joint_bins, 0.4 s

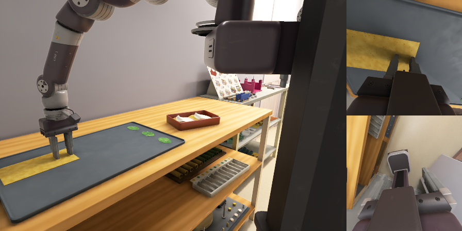R joints -11 15 35 120 0 10 10, 321 -139 1098, 0 0 -100, 0 -100 0, 94. L joints 78 87 3 61 0 29 -27, 159 657 879, 0 0 -100, 78 -63 0, 32. Torso joints 928. Base. Camera -437 267 1195, 96 5 -29, 5 -100 2

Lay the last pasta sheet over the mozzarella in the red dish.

128 128 128 128 128 128 129 255 129 130 127 125 130 131 125 59 128 128 128 128
